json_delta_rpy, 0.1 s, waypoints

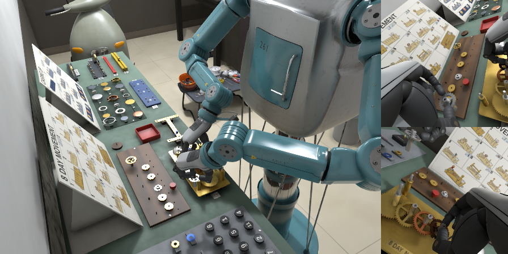R 374 -25 48, 6 16 -99, 100 0 6, 0, tips 18 35 106, 19 55 108, 6 43 71. L 448 118 120, -11 -12 -99, -73 68 0, 14, tips 17 -27 107, 18 -65 108, 6 -45 63. Base. Camera 692 640 717, -34 -73 -59, -89 45 -4

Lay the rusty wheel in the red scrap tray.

{"right": {"position": {"x": 0.2, "y": 0.6, "z": 20.1}, "rotation": {"roll": 0.0, "pitch": -0.1, "yaw": 0.0}, "thumb": {"thumb_x": 0.0, "thumb_y": 3.0, "thumb_z": -1.1}, "index": {"index_x": 1.0, "index_y": -3.8, "index_z": -1.9}, "middle": {"middle_x": 0.0, "middle_y": 0.1, "middle_z": -5.0}}, "left": {"position": {"x": -0.1, "y": 0.1, "z": 0.0}, "rotation": {"roll": 0.0, "pitch": 0.0, "yaw": 0.5}, "grip": 0.00, "thumb": {"thumb_x": -0.2, "thumb_y": -2.4, "thumb_z": -1.7}, "index": {"index_x": 0.4, "index_y": 5.0, "index_z": -2.1}, "middle": {"middle_x": 0.0, "middle_y": -0.1, "middle_z": 0.0}}, "base": {"forward": -0.7, "left": -0.4, "turn_left": 0.0}}
